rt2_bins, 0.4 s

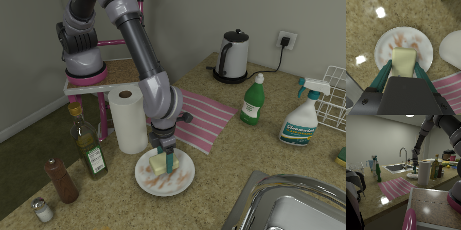R 751 184 64, 0 0 -100, -96 -27 0, 60. Camera 1235 129 683, -74 13 -66, 17 99 0

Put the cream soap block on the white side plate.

0 128 128 126 128 128 126 84
